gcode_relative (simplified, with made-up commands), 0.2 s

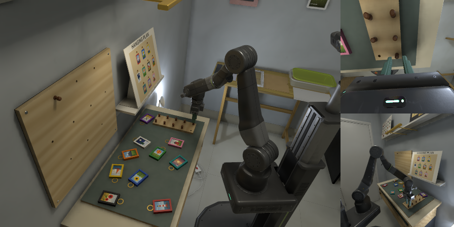R 284 -406 69, 0 0 -100, -38 -93 0, 29. Base. Camera 574 741 953, -10 -80 -59, -100 8 6

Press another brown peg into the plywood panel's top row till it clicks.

G91 G1 X1.3 Y1.5 Z0.2
